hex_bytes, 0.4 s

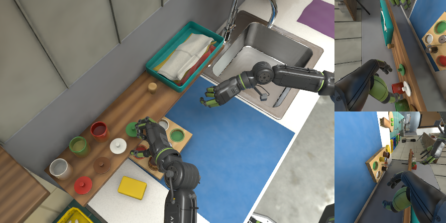R 162 862 542, -61 66 44, -58 0 -81, 43, tips 15 18 125, 24 75 125, 6 76 125, -10 40 66, -21 39 60. L -88 719 297, -78 59 20, -20 8 -98, 66, tips 15 -6 124, 24 -87 126, 6 -87 125, -10 -40 66, -21 -39 59. Base. Camera 1038, 0 88 48, 100 0 0

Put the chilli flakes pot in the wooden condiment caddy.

8008008008008008008DF80080080080080080080080080080080080080080080071D7949AE7928057A44E7800800800800800800800800800800800800800800800800800800
